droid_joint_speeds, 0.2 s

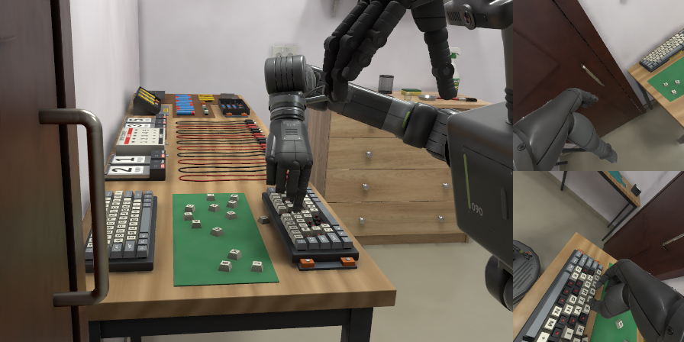R joints 120 40 -85 107 114 -69 -17, 458 -58 73, -1 -9 -100, 9 99 -9, 11, tips 15 28 124, 15 65 125, 7 43 74, -10 40 66, -22 39 59. L joints 153 55 -83 92 97 -106 39, 462 299 320, 0 0 -100, -100 0 0, 96, tips 15 12 123, 21 -106 124, 4 -106 125, -13 -107 122, -28 -104 102. Torso joints 128. Base. Camera 678 793 387, -17 -94 -29, -99 16 4

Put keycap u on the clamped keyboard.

[0.17, 0.04, -0.28, -0.27, -0.37, 0.30, 0.74, 0.88, 0.000, 0.000, 0.000, 0.000, 0.000, 0.000, 0.000, 0.000, 0.000, 0.000, 0.000, 0.000, 0.000, 0.000, 0.000, 0.00, 0.00, 0.00, 0.00, 0.00, 0.00, 0.00, 0.00, 0.000, 0.000, 0.000, 0.000, 0.000, 0.000, 0.000, 0.000, 0.000, 0.000, 0.000, 0.000, 0.000, 0.000, 0.000, 0.000, 0.000, 0.000, 0.00]
